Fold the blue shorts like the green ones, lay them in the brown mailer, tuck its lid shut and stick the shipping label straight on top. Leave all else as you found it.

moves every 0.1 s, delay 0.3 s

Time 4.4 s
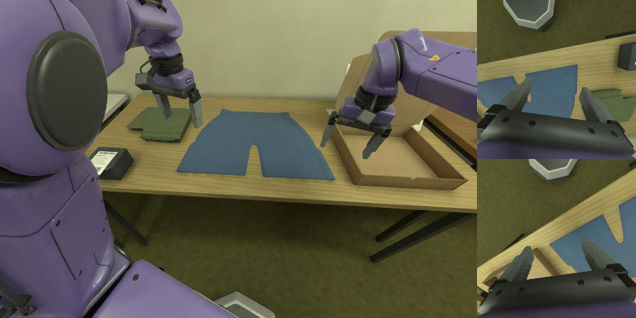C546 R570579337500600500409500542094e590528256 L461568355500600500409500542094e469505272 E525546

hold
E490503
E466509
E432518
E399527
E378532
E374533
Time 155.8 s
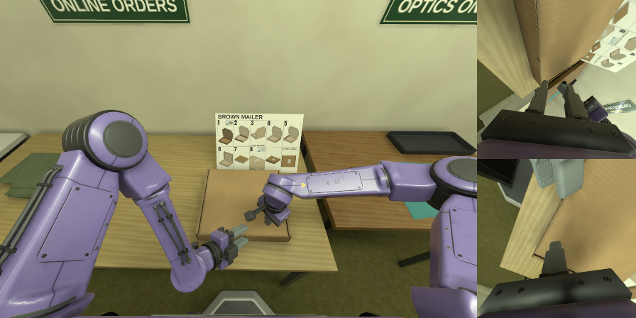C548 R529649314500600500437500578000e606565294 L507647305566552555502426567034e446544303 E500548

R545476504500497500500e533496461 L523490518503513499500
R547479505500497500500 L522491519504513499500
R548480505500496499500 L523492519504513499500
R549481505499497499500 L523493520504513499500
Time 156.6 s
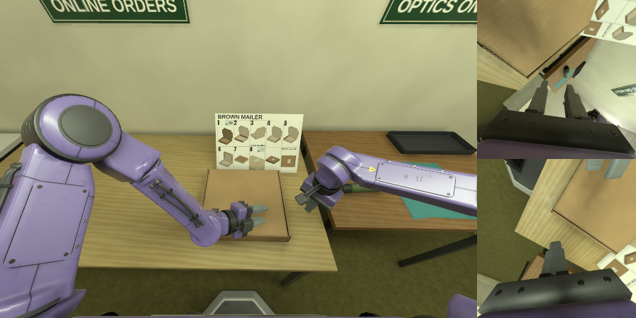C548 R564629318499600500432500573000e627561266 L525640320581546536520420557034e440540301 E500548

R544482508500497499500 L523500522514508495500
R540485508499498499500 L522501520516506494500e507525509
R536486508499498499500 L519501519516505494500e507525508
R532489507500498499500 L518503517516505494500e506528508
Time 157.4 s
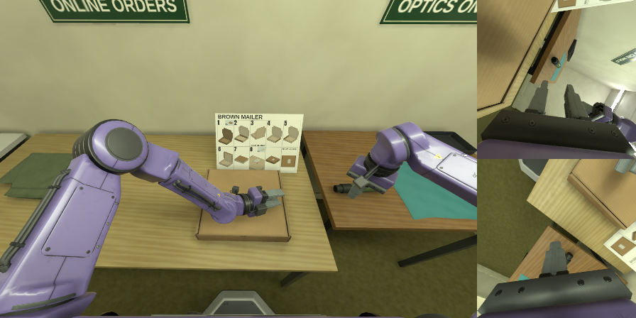C548 R591619323500600500427500568000e633567250 L540640334591525534518405524034e444556307 E500548

R515496504500499499500 L508504509510501495500
L504502505506501497500
R503499501
hold
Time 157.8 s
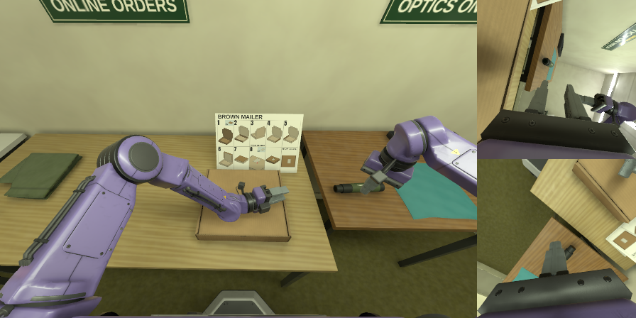C548 R599616325500600500425500566000e633568248 L544642338593512534511401506034e447566308 E500548

hold
hold
B499500501
L500500500 B494500509
B485500525
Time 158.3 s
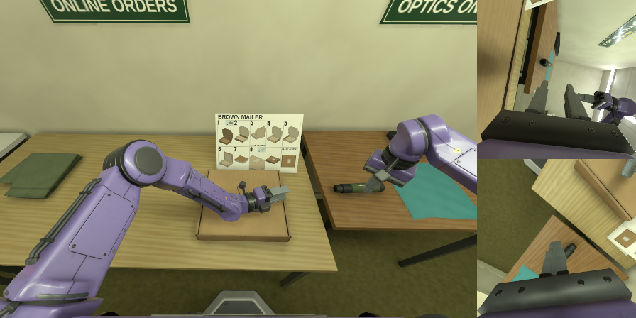C548 R600616325500600500425501566000e633568248 L545642339594510533510401503034e448567308 E500548

R498499499500499500500 B474499543
L497498497 B466498558
R496497497 B460498566
L497499499500499500500 B458497568
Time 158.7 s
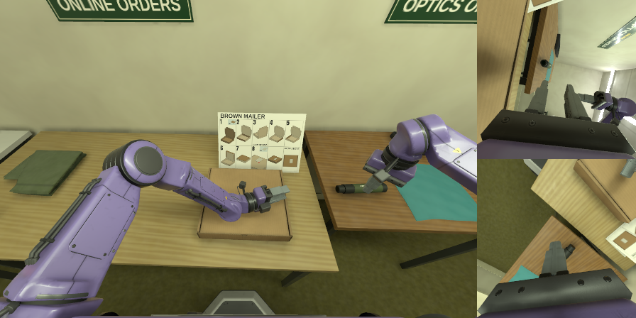C548 R600617325500600499425501566000e632567248 L545643338594511533510401504034e445567304 E500548

L500500500 B460498565
B465498557
B473499543
R502501501 L502501501 B483499527
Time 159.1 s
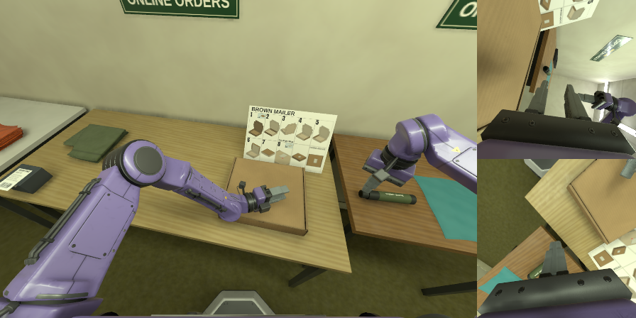C548 R600616326501600500425501566000e633567249 L544642339593510534510401504034e448567309 E500548

B494500511
R502502502 L503501502500501500500 B500500506
R502502502 B502500512
B502500522
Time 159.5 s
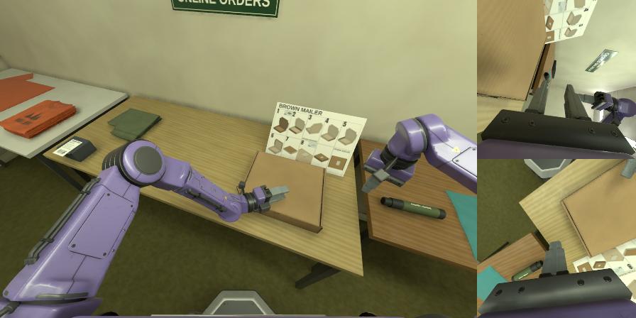C548 R600616326501600500425501566000e633567250 L545642339593510534510401504034e448567309 E500548

L497500499 B502500532
R497498499 B503500540
L497500500500499500500 B503500547
R499500502 B504500553
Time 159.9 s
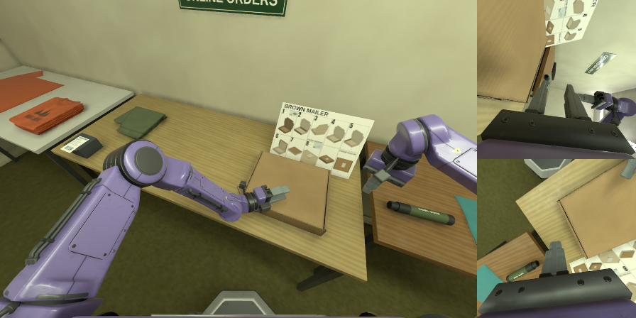C548 R600616325500600499425501566000e632567248 L545642339594510533510401503034e447567308 E500548

B504500560
B505500566
R498499500 B505500571
B505500576
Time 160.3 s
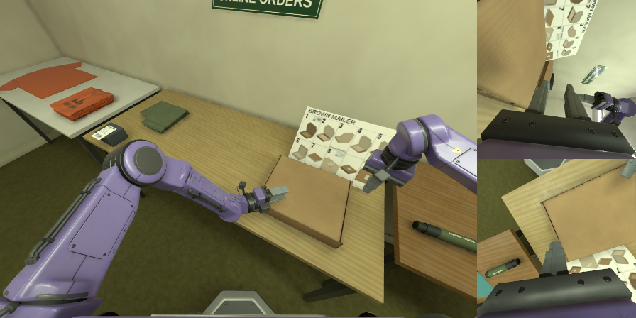C548 R600616325500600500425501566000e632567252 L544642339593511534510401504034e445567307 E500548

B505500580
R499500500 L499500500 B506500582
B506500584
B506500586
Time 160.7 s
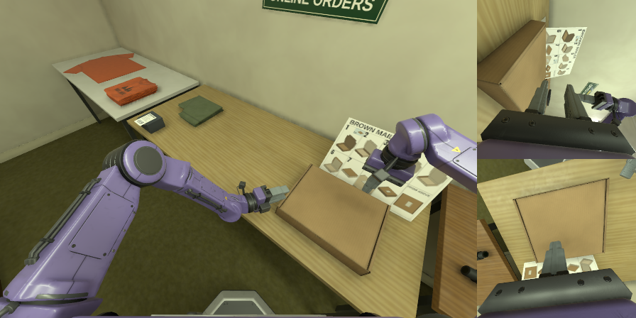C548 R600616325500600499425501566000e633567249 L544642339593511534510401504034e447567308 E500548

B506500586
B506500585
B506500584
B506500582
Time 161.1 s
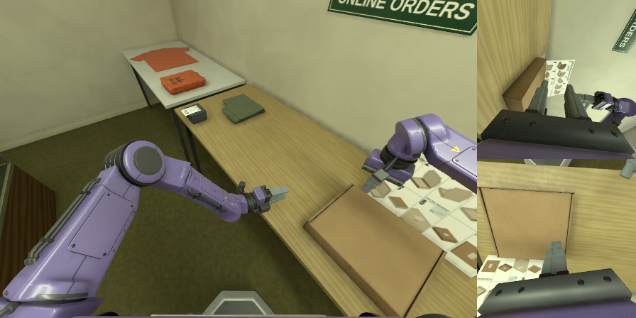C548 R599616325500600499425501566000e632567253 L544642339593511534510401504034e444567307 E500548

B506500578
B506500574
B505500569
B505500564
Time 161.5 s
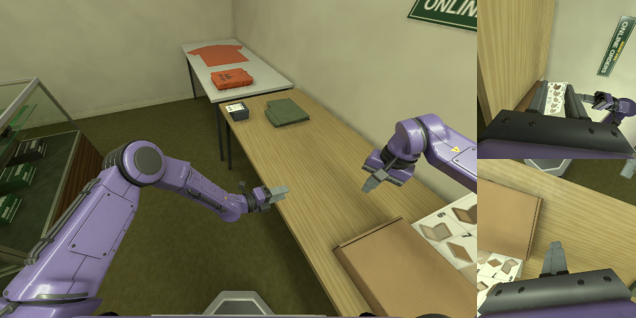C548 R599616325500600499425501566000e633567249 L544642339593511534510401504034e447567308 E500548

B504500557
R501500499 L501499499 B504500550
R501500499 B503500542
B503500534
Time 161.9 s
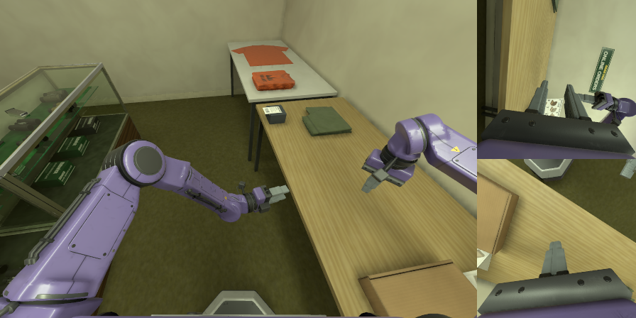C548 R599616325500600499425501566000e632567252 L544642339593511534510401504034e446567307 E500548

R501500499 B502500526
B501500517
R501500498 L501500499 B501500509
B502500502
